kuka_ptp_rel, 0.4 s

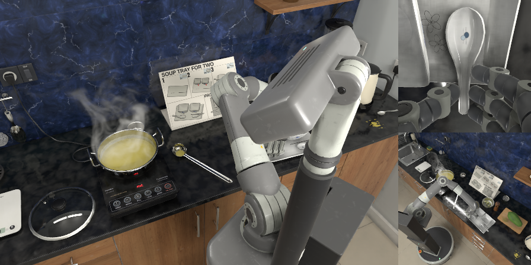R joints 28 63 -57 95 41 87 79, 332 -475 46, 14 22 -97, -84 54 0, 10, tips 0 -18 176, 30 17 178, 0 15 178, -30 16 179. Torso joints 863. Base. Camera -147 517 1086, 50 -56 -66, -75 -66 -1

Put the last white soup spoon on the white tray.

PTP_REL {A1 0.31, A2 0.36, A3 0.22, A4 -0.31, A5 0.21, A6 -0.10, A7 -0.04}
GRIP(12.1)
SET_thumb({thumb_x 0.0, thumb_y -12.7, thumb_z 3.9})
SET_index({index_x 0.0, index_y 9.5, index_z 2.9})
SET_middle({middle_x 0.0, middle_y 6.6, middle_z 1.8})
SET_ring({ring_x 0.0, ring_y 8.8, ring_z 2.5})
